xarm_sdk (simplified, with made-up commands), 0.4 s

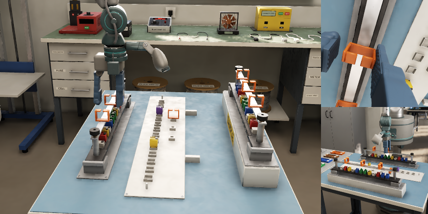R 502 171 101, 0 0 -100, 98 18 0, 49. Base. Camera 874 -800 504, -22 90 -38, 97 24 1
arm.set_servo_cartesian([502.2, 170.9, 101.1, -179.8, 0.1, 100.1])
arm.set_gripper_position(461)
base.move(0.0, 0.0, 0.0)

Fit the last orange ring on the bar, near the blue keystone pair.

arm.set_servo_cartesian([504.7, 171.3, 109.8, -180.0, 0.1, 100.1])
base.move(0.0, -0.2, 0.0)
